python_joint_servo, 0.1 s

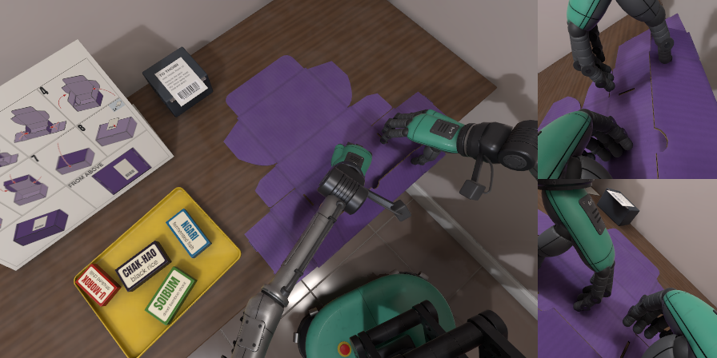R joints 17 21 -19 110 27 -65 -3, 520 -108 820, 15 8 -99, 86 48 17, 65, tips 15 6 125, 21 86 126, 4 86 125, -12 87 122, -27 88 109. L joints 68 33 -85 91 59 -43 12, 518 7 777, 0 -1 -100, -64 77 -1, 59, tips 14 -8 124, 21 -82 125, 4 -82 125, -12 -85 122, -27 -87 109. Torso joints 247. Base. Camera 381 244 1449, 29 -9 -95, -40 -92 -3
right.servo_j([0.303, 0.361, -0.338, 1.921, 0.464, -1.132, -0.047])
right.gripper.move(0.065)
right.move_thumb(0.015, 0.006, 0.125)
right.move_index(0.021, 0.086, 0.126)
right.move_middle(0.004, 0.086, 0.125)
right.move_ring(-0.012, 0.087, 0.122)
right.move_little(-0.027, 0.088, 0.109)
left.servo_j([1.191, 0.581, -1.486, 1.580, 1.025, -0.743, 0.206])
left.gripper.move(0.059)
left.move_thumb(0.014, -0.008, 0.124)
left.move_index(0.021, -0.082, 0.125)
left.move_middle(0.004, -0.082, 0.125)
left.move_ring(-0.012, -0.085, 0.122)
left.move_little(-0.027, -0.087, 0.109)
torso.move(0.247)
base.move(0.000, 0.000, 0.000)

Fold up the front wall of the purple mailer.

right.servo_j([0.307, 0.352, -0.329, 1.930, 0.460, -1.138, -0.055])
right.gripper.move(0.047)
right.move_thumb(0.014, 0.018, 0.124)
right.move_ring(-0.012, 0.086, 0.122)
left.servo_j([1.173, 0.579, -1.496, 1.562, 1.017, -0.723, 0.202])
left.gripper.move(0.058)
left.move_thumb(0.015, -0.010, 0.124)
left.move_index(0.021, -0.083, 0.125)
left.move_middle(0.004, -0.083, 0.126)
left.move_little(-0.028, -0.086, 0.109)
